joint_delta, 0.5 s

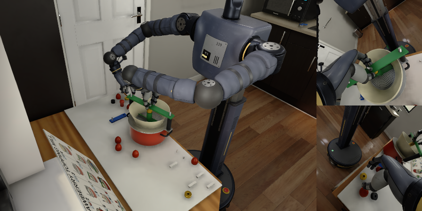R joints 8 70 -29 97 105 -79 -103, 343 -376 54, 0 0 -100, -34 94 0, 52, tips 15 13 124, 24 80 125, 6 80 125, -10 40 66, -22 39 60. L joints 82 5 -94 77 121 -86 -94, 402 -68 187, -2 1 -100, 95 30 -1, 23, tips 15 -27 124, 23 -65 126, 6 -65 125, -11 -43 56, -22 -42 51. Torso joints 781. Camera 925 634 827, -51 -63 -59, -80 59 6

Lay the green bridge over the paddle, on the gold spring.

R501488495485491500491490t500505500i500495500m500496500r500500500l500500500 L497500499499498501499486t500498499i500501500m500501500r500501500l501500501
